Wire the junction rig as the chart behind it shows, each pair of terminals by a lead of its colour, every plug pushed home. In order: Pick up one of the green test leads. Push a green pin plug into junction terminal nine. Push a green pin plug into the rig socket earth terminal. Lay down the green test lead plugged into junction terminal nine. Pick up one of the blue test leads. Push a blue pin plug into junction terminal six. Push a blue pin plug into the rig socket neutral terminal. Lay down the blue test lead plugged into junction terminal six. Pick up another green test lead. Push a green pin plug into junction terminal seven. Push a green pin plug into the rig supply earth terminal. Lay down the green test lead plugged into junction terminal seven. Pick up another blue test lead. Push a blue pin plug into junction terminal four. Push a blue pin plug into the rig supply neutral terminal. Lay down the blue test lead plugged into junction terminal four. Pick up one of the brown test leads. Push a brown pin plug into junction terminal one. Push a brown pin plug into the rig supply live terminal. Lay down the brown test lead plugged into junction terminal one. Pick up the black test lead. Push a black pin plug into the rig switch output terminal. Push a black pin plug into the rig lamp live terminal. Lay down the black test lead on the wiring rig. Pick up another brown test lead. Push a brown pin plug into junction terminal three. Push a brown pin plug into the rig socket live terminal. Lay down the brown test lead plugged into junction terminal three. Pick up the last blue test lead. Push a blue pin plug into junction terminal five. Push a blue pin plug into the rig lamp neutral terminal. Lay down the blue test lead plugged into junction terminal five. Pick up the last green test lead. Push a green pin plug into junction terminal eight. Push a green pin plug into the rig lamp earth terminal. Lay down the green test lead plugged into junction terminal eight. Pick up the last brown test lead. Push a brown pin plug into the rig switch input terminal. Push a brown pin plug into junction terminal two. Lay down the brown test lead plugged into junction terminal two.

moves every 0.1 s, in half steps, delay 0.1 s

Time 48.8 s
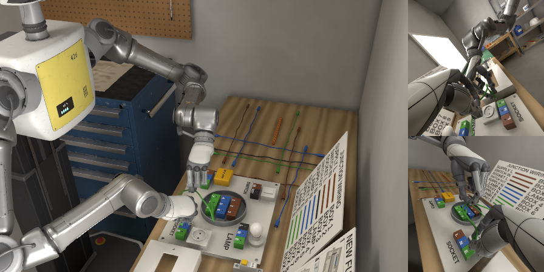C533 R482715467493594532596497528000t517539634i518559635m507549568r489546560e382677403 L492701482495594466514534593000t519454623i522442624m507451568r489453560e488669609

R499518503t505537482 Lt502484492
R498516501499500498500t505537482 Lt502484492
R498514501t505537482 Lt502484492
R498512501t505537482i507464479 Lt502484492
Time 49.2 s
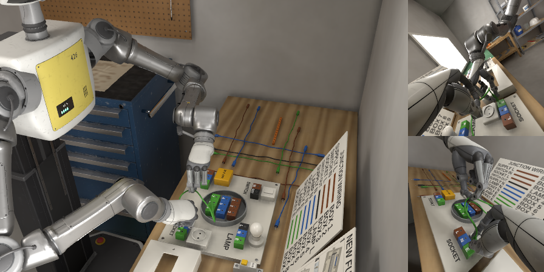C533 R482719467494595532596497528000t517539634i518559635m507549568r489546560e382678404 L492701482495594466514534593000t519454623i522442624m507451568r489453560e488669609

R499508503t505537482 Lt502484492
Rt505537482 Lt502484492
R498504501t504537482 Lt502484492
Rt504537482 Lt502484492
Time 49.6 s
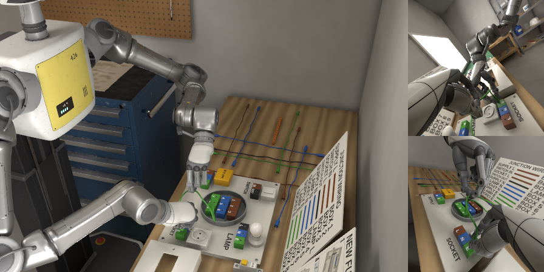C533 R482720467494595532596496528000t517539634i518559635m507549568r489546560e381679404 L492701483495594466514534593000t519454623i522442624m507451568r489453560e488669609

Rt504537482 Lt502484492
Rt505538480i508463477 Lt502484492
R496510500t505540479i508462476 Lt502484492
R496516500t505540479i508461476 Lt502484492
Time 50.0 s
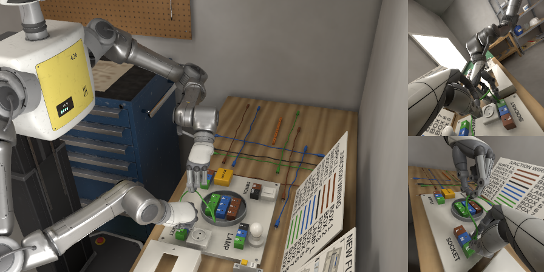C533 R482720467494595532596496528000t517539634i518559635m507549568r489546560e381679404 L492701482495594466514534593000t519453623i522442624m507451568r489453560e488669609

R496520500t505540479 Lt502484492
R495520498t505539479i508461475 Lt502484492
R495526498t505539479 Lt502484492
R495528498t505539479 Lt502484492
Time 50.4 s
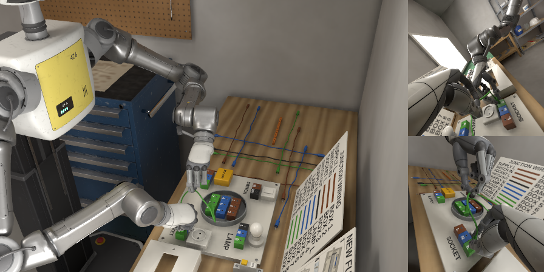C533 R481722467495594532596496528000t517539633i518560635m507549568r489546560e381680405 L492701483495594466514534593000t519454623i522442624m507451568r489453560e488669609

Rt505539479 Lt502484492
Rt505539479i508461476 Lt502484492
Rt505539479 Lt502484492
Rt505539479 Lt502484492
Rt504536482i507464479 Lt502484492
R497510499t503528488i505470485m500500499 Lt502484492
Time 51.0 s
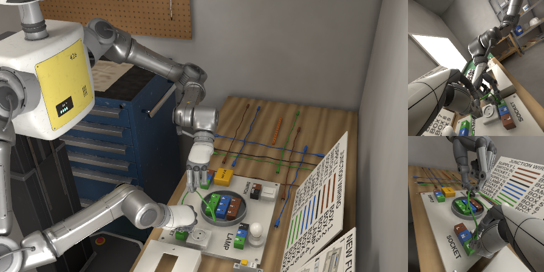C533 R481723467495594533596495528000t517540633i518560635m507549568r489546560e380680405 L492701483495594466514534593000t519454623i522442624m507451568r489453560e488669609

R498504501t502521492i504478490r500501499 Lt502484492
R498500501t501515495i502484493 Lt502484492
R499496503t501512497i502487496 Lt502484492
R498494501t501510497i502490497 Lt502484492
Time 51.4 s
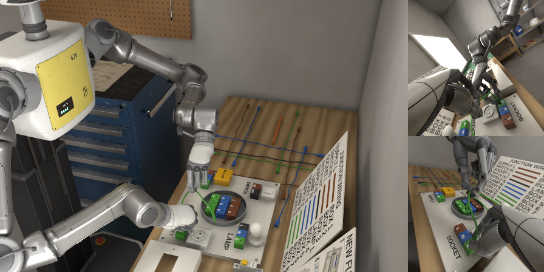C533 R482723467494595532596496528000t516538634i517560635m507549567r489547559e381680405 L492701482495594466514534593000t519454623i522442624m507451568r489453560e488669609

R498494501t501509498i502492498r500499501 Lt502484492
Rt501507498i501493498m500500501 Lt502484492
Rt500506498i500494498m500500502r500499502 Lt502484492
Rm500500503r500499502 Lt502484492
Ri501495498m500499503r500499503 Lt502484492
Rt501505499m500499503 Lt502484492
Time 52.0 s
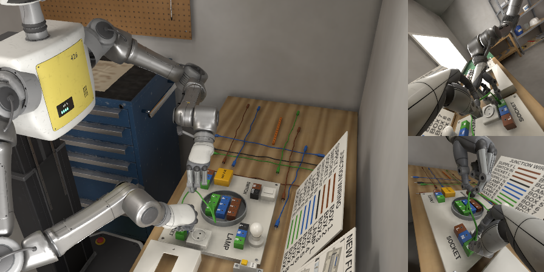C533 R482722467494595532596496528001t516537634i517561636m507548569r489546562e381680405 L492701482495594466514534593000t519454623i522442624m507451568r489453560e488669609

Rm500499503r500499502 Lt502484492
Rr500499502 Lt502484492
R498494501i500496499m500500502 Lt502484492
Lt502484492
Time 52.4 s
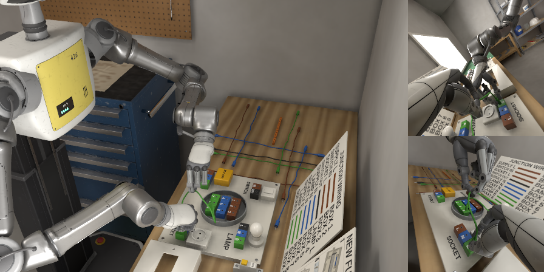C533 R481722467494595532596496528001t516537634i518561636m507547573r489544565e381679405 L492701482495594466514534593000t519454623i522442624m507451568r489453560e488669609

Rr500500501 Lt502484492
Lt502484492
Rt501504499 Lt502484492
Rt500502499i500498499 Lt502484492
R500496500t500499500i500501500 Lt502484492
R500488496r500500499 Lt502484492
R502478488i500501500 Lt502484492
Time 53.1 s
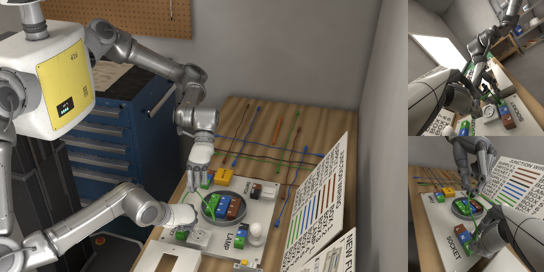C533 R482722467494595532596496528003t516536634i517562636m507547574r489544566e381679404 L492701482495594466514534593000t519454623i522442624m507451568r489453560e488669609

R503458477500498500500t500499500i500501500 Lt502484492
R503436466501492502500i500503500m500500501r500500501 Lt502484492
R499418457501484502500t499495500i499506500m500500502r500499504 L495498489t502484492
R493412453501480502500t499493500i499509500m500500502r500499505 L494498470t502484492
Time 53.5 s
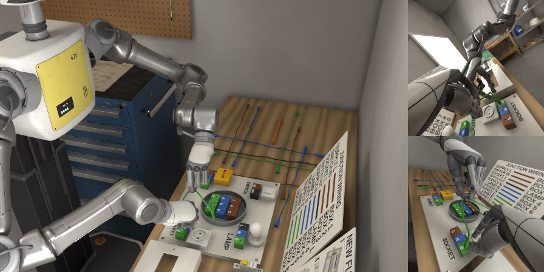C533 R482712461493594532595497531004t516535635i517564636m507547574r489544565e383669397 L492701482495594466514534593000t519454623i522442624m507451568r489453560e488669608

R486414447502480504500t499495500m500500502 L490496446t502484492
R479418440502480504500t500498500m500500502r500500503 L487496423t502484492
R474426433502482504500i500501500m500500502 L486498410t502484492
R469432428501484502500m500500502 L483500405t502484492
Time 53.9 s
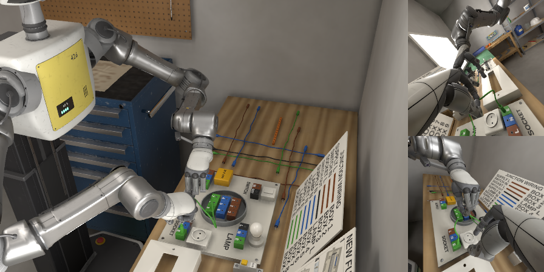C533 R479695450487594531590498544014t515529634i516572636m507547577r489543571e381651387 L490701469494594467514534593000t519453623i522442624m507451568r489453560e489671593

R464436426501484502500m500500502 L484516411t502484492
R462438425502484504500 L486536421t502484492
R466444430502486504500m500500502 L489556437497498499500t502484492
R470450439501486502500 L491570454t502484492
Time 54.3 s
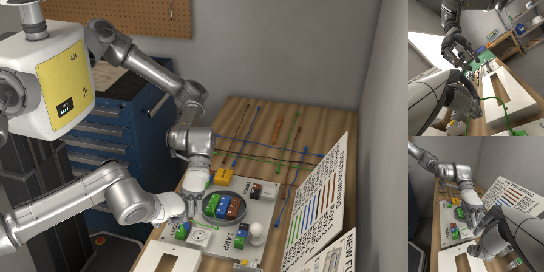C533 R472682434482594530584499554014t515529634i517572636m507547579r489543571e375638383 L487706451494594467514534593000t519453623i522442624m507451568r489453560e486675577

R476460454501490502500 L494566470t502484492
R483472470499494503500 L497546482t502485492
R491486484499496503500 L499526492t502485492
Lt502485492
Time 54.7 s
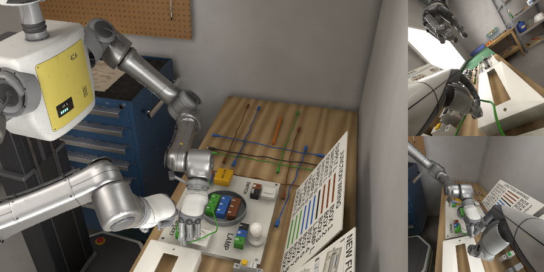C533 R467675425480594529581499559014t515529634i517572636m507547581r489543571e372634382 L486718445494594466514534593000t519453622i522442624m507451568r489453560e482678572

Lt502485493
Lt502485493
Lt502485493
Lt502485493
Lt502485493
R500498504 Lt502485493
Lt502485493
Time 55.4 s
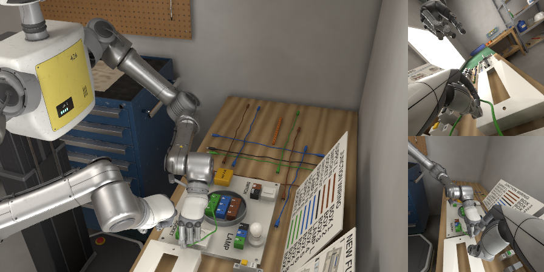C533 R467675424479593529581500559014t515529634i517572636m507547581r489543571e373634382 L486718444495594466514534593000t519453622i522442624m507451568r489453560e482679572

Lt502485493
R497498503 Lt502485493
Lt502485493
Lt501486494
Lt499498502i499505500m500501503r500501503
Lt495523510i496482509m500502508r500501505
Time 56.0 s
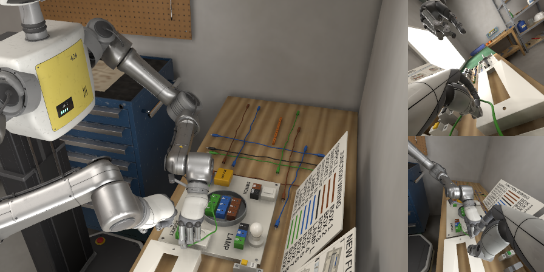C533 R467675425479593529581500559014t515529634i517572636m507547581r489543571e372634382 L486718444495594466514534593000t519453623i522442625m507452568r489453561e482679572

Lt493538511i496469510m500499508r501504508
Lt494534506i496464507m500500507r500503508
Lt497521501i498479502m500500506r500501505
Li499493500m500501504r500500503
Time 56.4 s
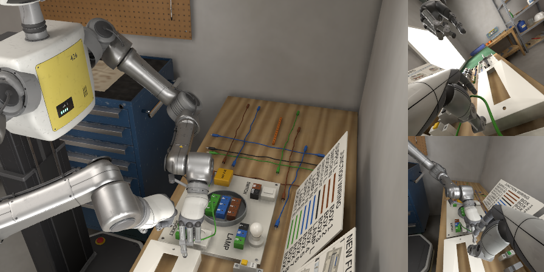C533 R467675425479593529581500559014t515529634i517572636m507547581r489543571e372634382 L486718444495594466514534593045t512490634i517406635m507453578r489457570e482679572

Lt500502500
L497496503
hold
L498494505
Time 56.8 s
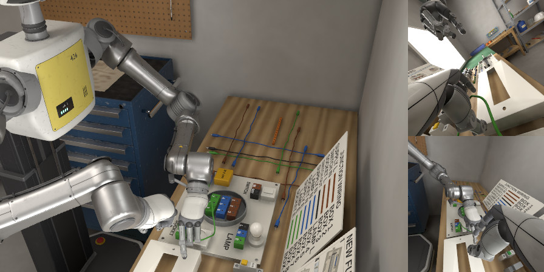C533 R467675425479593529581500559014t515529634i517572636m507547581r489543571e372634382 L486718445495594466514534593047t512492634i516406635m507453580r489457572e482679572

L500492504
L499488507
L499484507
L498480510
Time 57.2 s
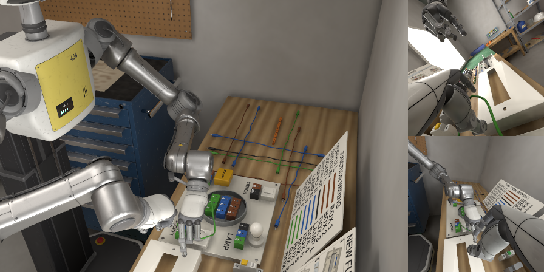C533 R467675425479593529581500559014t515529634i517572636m507547581r489543571e372634382 L486716445495594466514534593047t512492634i516406635m507453580r489457572e483678573

L498474510
L497470512
L497468514
L497466514
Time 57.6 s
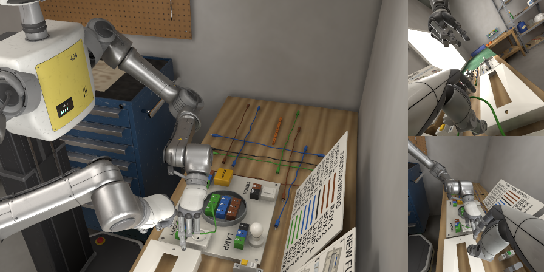C533 R467675425479593529581500559014t515529634i517572636m507547581r489543571e372634382 L486711447495594466514534593047t512492634i516406635m507453580r489457572e484677575

L497464514
L496462517
L496462517
L497462514
